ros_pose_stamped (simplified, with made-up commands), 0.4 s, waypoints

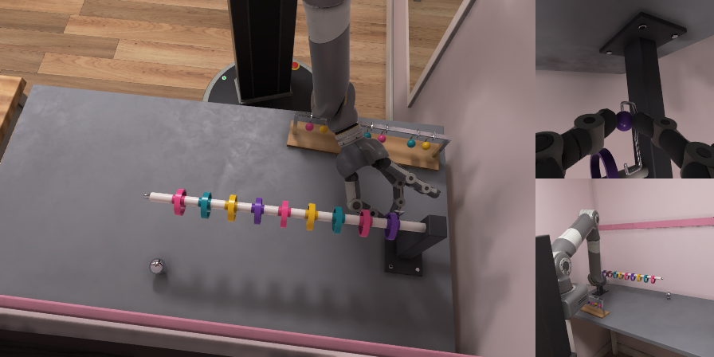R 743 120 927, 86 28 -42, -24 96 14, 14, tips 0 -20 175, 30 108 170, 0 17 178, -30 106 172. Base. Camera 957 -191 1784, -37 7 -92, 20 98 0
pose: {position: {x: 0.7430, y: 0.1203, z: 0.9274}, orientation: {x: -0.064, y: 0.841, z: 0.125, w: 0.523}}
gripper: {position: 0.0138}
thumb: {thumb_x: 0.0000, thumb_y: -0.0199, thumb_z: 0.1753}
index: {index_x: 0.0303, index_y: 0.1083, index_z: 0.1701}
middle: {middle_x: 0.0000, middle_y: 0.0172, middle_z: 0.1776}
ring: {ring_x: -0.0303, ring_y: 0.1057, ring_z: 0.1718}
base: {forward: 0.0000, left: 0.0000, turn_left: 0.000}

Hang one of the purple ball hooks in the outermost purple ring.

pose: {position: {x: 0.7613, y: 0.1140, z: 0.9273}, orientation: {x: -0.065, y: 0.841, z: 0.125, w: 0.522}}
gripper: {position: 0.0000}
thumb: {thumb_x: 0.0000, thumb_y: -0.0097, thumb_z: 0.1715}
index: {index_x: 0.0303, index_y: 0.1089, index_z: 0.1698}
middle: {middle_x: 0.0000, middle_y: 0.0021, middle_z: 0.1716}
ring: {ring_x: -0.0303, ring_y: 0.1090, ring_z: 0.1692}
base: {forward: 0.0007, left: 0.0000, turn_left: 0.000}
